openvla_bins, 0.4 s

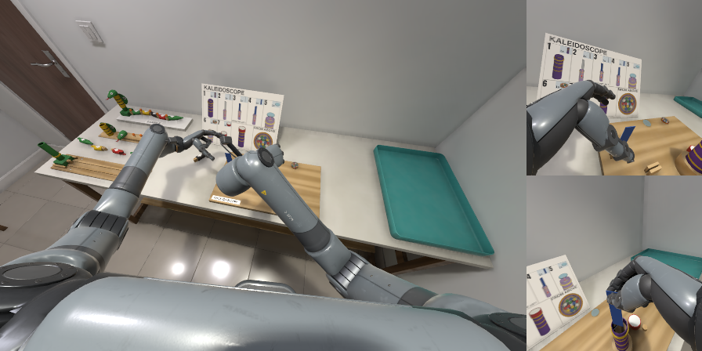R 9 -76 590, -12 -16 98, 94 -33 6, 0, tips 17 41 123, 24 54 124, 6 53 124, -13 42 57. L -204 -124 764, 81 42 41, -22 87 -44, 96, tips 17 11 122, 29 -105 123, 6 -105 125, -13 -40 67. Base. Head 5 54. Camera 706, 0 -59 -81

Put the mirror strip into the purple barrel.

129 131 131 128 127 129 0 128 128 128 128 128 128 128 128 128 128 128 128 128 128 128 128 128 128 194 128 113 129 127 141 129 128 138 128 128 128 128 128 128 128 128 128
